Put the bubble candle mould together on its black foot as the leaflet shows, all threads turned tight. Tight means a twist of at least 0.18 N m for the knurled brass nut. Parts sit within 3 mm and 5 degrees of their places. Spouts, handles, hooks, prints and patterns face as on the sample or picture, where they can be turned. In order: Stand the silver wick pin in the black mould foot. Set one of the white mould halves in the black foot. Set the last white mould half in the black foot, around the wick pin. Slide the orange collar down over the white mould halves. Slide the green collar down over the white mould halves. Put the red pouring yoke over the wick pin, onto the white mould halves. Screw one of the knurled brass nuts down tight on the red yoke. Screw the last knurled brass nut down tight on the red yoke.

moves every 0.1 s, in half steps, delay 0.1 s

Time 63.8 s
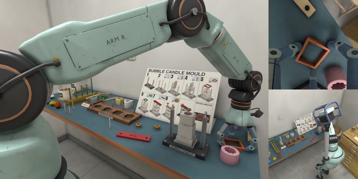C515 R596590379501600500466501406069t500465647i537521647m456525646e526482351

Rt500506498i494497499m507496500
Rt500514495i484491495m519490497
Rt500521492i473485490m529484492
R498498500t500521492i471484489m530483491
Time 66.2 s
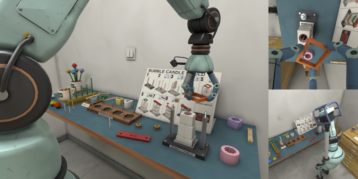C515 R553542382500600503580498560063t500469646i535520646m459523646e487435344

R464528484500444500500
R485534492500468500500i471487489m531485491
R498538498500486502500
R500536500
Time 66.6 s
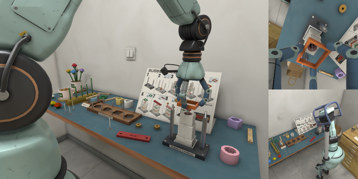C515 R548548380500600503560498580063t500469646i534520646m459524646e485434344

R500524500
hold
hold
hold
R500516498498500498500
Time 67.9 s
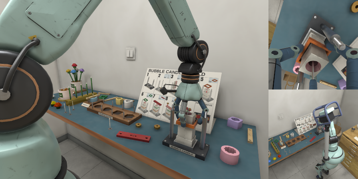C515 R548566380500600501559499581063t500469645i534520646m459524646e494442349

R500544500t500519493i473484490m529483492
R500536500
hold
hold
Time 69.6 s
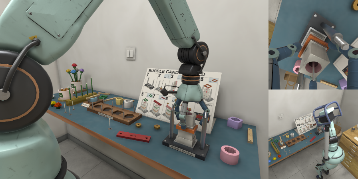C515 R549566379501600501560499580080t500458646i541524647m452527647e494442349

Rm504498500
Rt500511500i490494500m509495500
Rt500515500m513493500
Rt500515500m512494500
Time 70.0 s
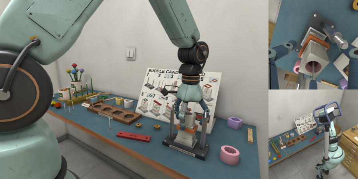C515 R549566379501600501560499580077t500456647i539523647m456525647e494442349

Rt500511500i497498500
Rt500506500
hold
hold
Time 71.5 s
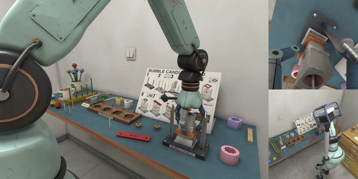C515 R549573380501600501560498580058t500469647i535520646m466520646e498445351

Rt500505501
hold
R502518502t500501498
R502510502t500501497
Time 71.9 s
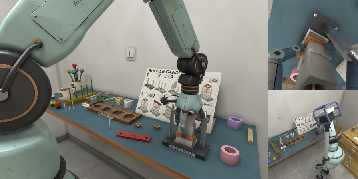C515 R549574379501600501560498580057t500469648i535520646m466520646e498446352

R502506502t500502496
R500504500t500503497
R500502500t500503499
Rt500502502
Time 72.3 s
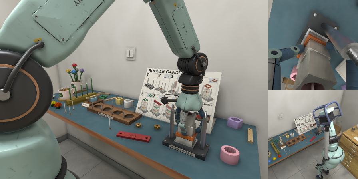C515 R549574380501600501560498580056t500471644i534520646m466519646e498446352

hold
Rt500498503
R500502500498500500500t500498502
R500498500t500499500
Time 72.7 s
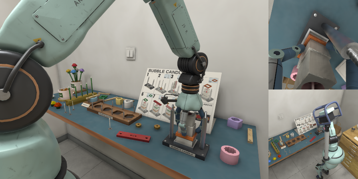C515 R549574380501600501560499580056t500471647i534520647m466519647e498446352

R500490500498500502500t500499499i501500500m499500500
R500486502489502509500t500497499i503501500m497502500
R498486502476504517500t500495499i505502500m495503500
R494490503459506527500t500484500i509505500m491505500
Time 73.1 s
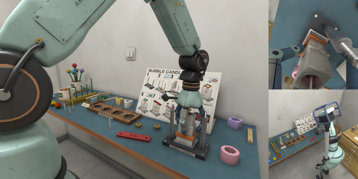C515 R549572380496600495561507579060t500469646i536521647m464520647e498446352

R494492503448508537500i505503500m495503500
R496496502450508535500t500489501
R496498501461506525500
R496498499477504513500
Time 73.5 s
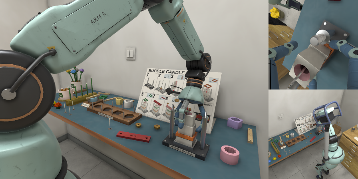C515 R547570379472589463558546567079t500453647i541524647m458524647e506460361

hold
hold
hold
hold
hold
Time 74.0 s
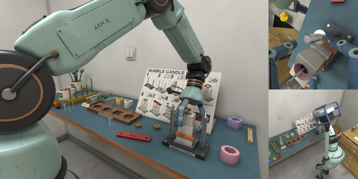C515 R546570379469585458558552563080t500452647i541524647m458524647e508465364

Ri490494500m503499500
hold
Ri490494500
hold
hold
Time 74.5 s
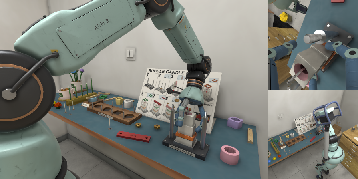C515 R546570379469585458557552563070t500452647i531518647m461523647e508465364

hold
hold
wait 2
R498510496
R495520493
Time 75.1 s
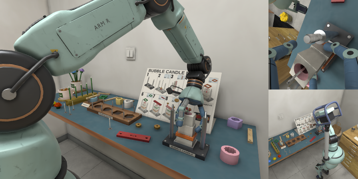C515 R546570379469585458557552563069t500452647i530517647m461523647e509466364

R495524495
R496522499498500498500i500501500
R496528499i501506502
R496532497498500498500i502511503m502503500
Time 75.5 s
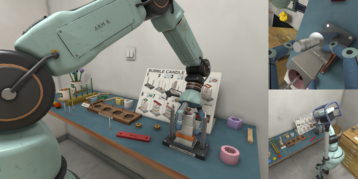C515 R546573379470585458558552563066t500452647i528511645m459520646e509466365

R495528495i503514503m504506501
Ri507516503m503505501
hold
hold
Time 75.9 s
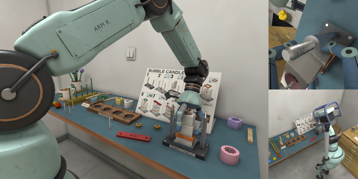C515 R546574379472586457559551563064t500452647i526508642m459517644e508466365

hold
R497514494499500506500
R499508494501500508500
R501502496
R502498498501502506500i500507503
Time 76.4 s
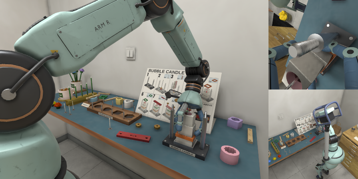C515 R546573378470586458557552564065t500452647i528511643m460519645e509467365

Ri497509503
R500502500i495509502
Ri495510502
Ri497511502m502502500
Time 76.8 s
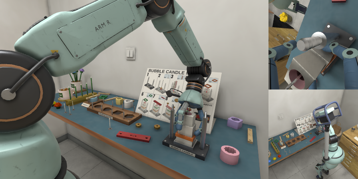C515 R546573378468585458557553563067t500452647i527514645m460521646e509467364

R504504499i501504502m502501500
R506496501i500502500m501500500
R506484503t500499500i501500499m499500500
R509468507t500496500i502501499m496501500
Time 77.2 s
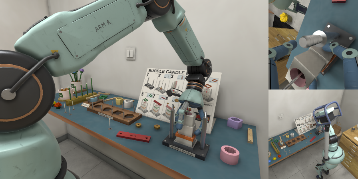C515 R546571378468585458557553563068t500452647i529516646m460522646e509466364

R509458507t500498500i502501499m498500500
R507462507t500501500
R505472505
R502484504
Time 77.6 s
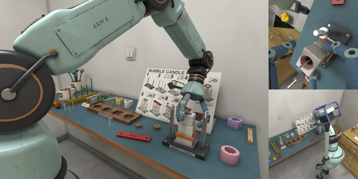C515 R548563380468585458557553563072t500451647i531517646m458522646e508464363

Ri510506501m500501500
hold
Ri508506501
R500498500t500496499i508505500m497503500
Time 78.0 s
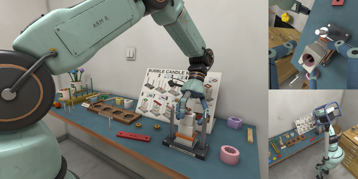C515 R548562380468585458557553563078t500452647i539522647m458523646e508463363

R500480500t500490500i511507500m491506501
R500458498502500500500
R498430496507500495500t500494500
R491410493515500488500
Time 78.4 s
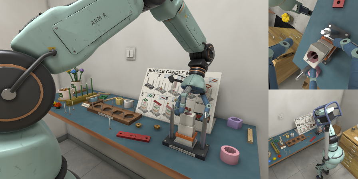C515 R548554380469586460557550565099t500442647i550529647m450529647e505458361

R480400486528500478500
R471400479537500473500m500500499
R467402476541500471500
R469410478541502471500
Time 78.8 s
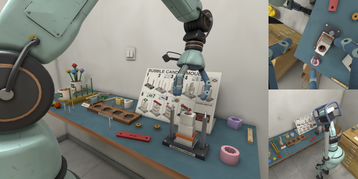C515 R544535377484597480564525573100t500442647i550529647m450529647e491440350

R476430485531500478500
R485452490520500485500
R494478497509500493500
hold
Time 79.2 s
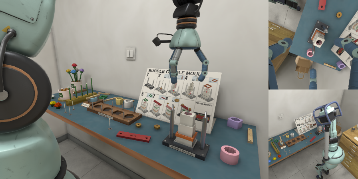C515 R539521375500600501566499575100t500442647i550529647m450529646e469426334

R500500500
hold
hold
B501502501
B504506504
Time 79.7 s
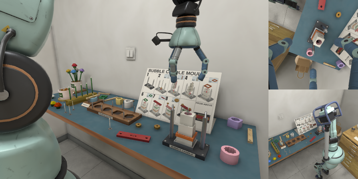C515 R539521375500600501566500575100t500442647i550529647m450529646e469426334

B508511507
B511516510
B513520513
B516524516
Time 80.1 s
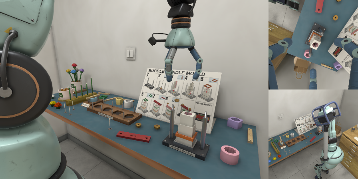C515 R535521382500600501564500577100t500442647i550529647m450529646e465426342

B519527518
B521530520
B522533522
B523535523
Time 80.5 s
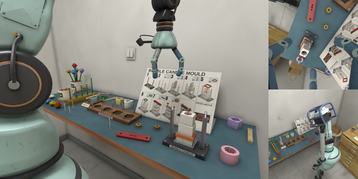C515 R524521399500600501560500580100t500442647i550529647m450529646e456426356

B525537524
B525538524
B526539525
B526538525
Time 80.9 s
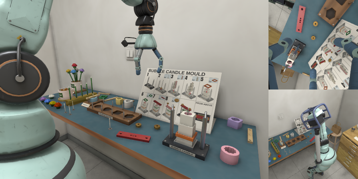C515 R509521418500600500554500584100t500442647i550529647m450529646e446426368

B525537524
B524536523
B523535522
B522533521
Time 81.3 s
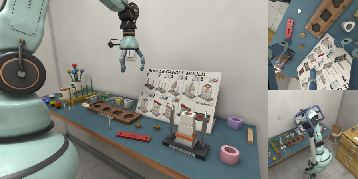C515 R491521439500600500548500588100t500442647i550529647m450529646e432426385

B520530520
B518526518
B516523515
B513519512
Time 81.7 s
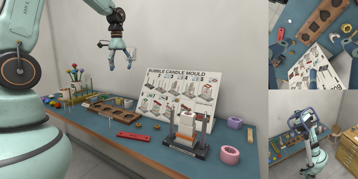C515 R474521457500600500542500591100t500442647i550529647m450529646e417426399

B510515510
B507510507
B504506504
hold
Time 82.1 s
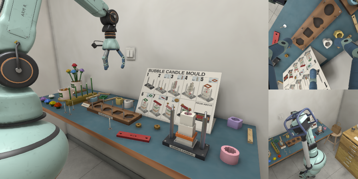C515 R467521463500600500540500592100t500442647i550529647m450529646e413426403

hold
hold
hold
hold
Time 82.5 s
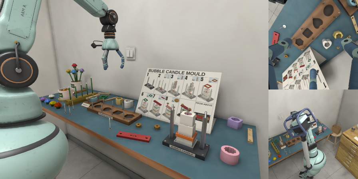C515 R467521463500600500540500592100t500442647i550529647m450529646e412426404

R494500515500498500500
R486504532500494500500
R477518555500482500500
R469534574500470500500
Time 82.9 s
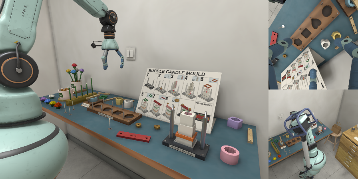C515 R465521467500600500538500593100t500442647i550529647m450529646e413426405

R466546583500458500500
R464550585502448500500
R464550585502444500500
R463550587502442502500
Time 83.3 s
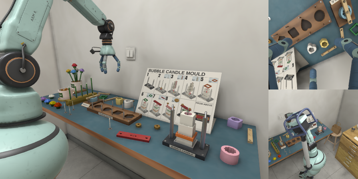C515 R458530484500600500509500600100t500442647i550529647m450529646e416431416

R463552587502444502500
R465554587502444500500
R464556585502444500500
R466558583502444500500
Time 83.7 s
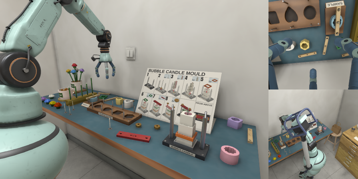C515 R450542503500600500467500594100t500442647i550529647m450529646e418441431

R468560579502444500500
R469564576502446500500
R469568574502446500500
R471572572502444500500
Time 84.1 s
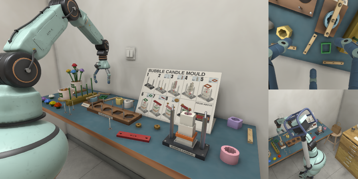C515 R443555520500600500431500573100t500442647i550529647m450529646e418454445

R472574568502444500500
R476570562502448500500
R480556549502460500500
R488538532502474500500
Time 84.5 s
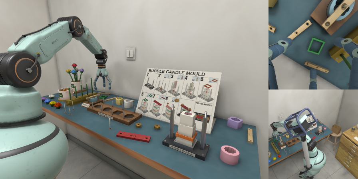C515 R436570535500600500408500539100t500442647i550529647m450529646e417472458

R496520515502486500500
R499506504
hold
hold
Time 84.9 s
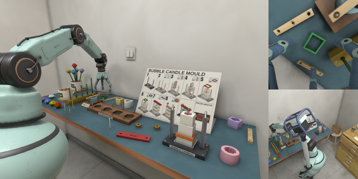C515 R435576539500600501404500527100t500442647i550529647m450529646e417478461

R500522500500502502500t500505500i496498500m505497500
R500542500
R500552500i496498500m505497500
R500550498500502500500t500502500i496497500m505498500
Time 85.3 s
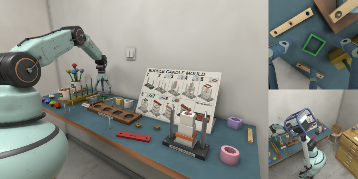C515 R435580539499600501404499527094t500445647i548528647m453527646e417481462

R500540500i496497500m505498500
R500528500t500502500i496497500m505498500
R500514500t500497500i496498500m504497500
Ri495498500m504497500
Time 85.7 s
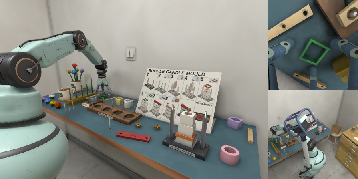C515 R435589539499600501404499528085t500447647i544525647m458524646e417486463

Ri496498500m504497500
Ri496498500m504498500
Ri496497500m504498500
Ri496497500m504498500
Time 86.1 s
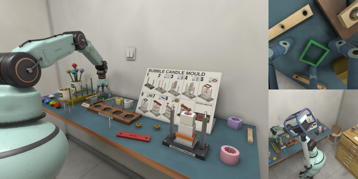C515 R435589539499600501404499528079t500444647i538522647m463521646e417486463

Ri496498500m504498500
Rt500504500i496498499
Rt500512499i487493497m513493497
Rt500520498i477488493m522488493
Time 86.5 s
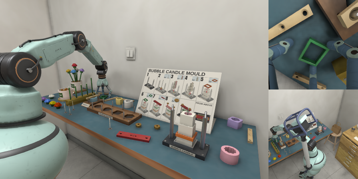C515 R435589539499600501404499528076t500445647i537520647m465520647e417486463

Rt500522497i472486490m528486489
Rt500514497
Rt500507498
hold
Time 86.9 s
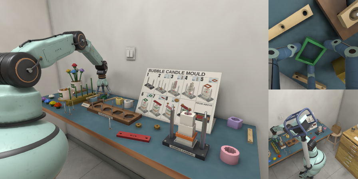C515 R435589539499600501404499528058t500463645i535513646m466512645e417486463

hold
Ri472492490
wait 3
R500478500
R502452498
R509424489500502500500
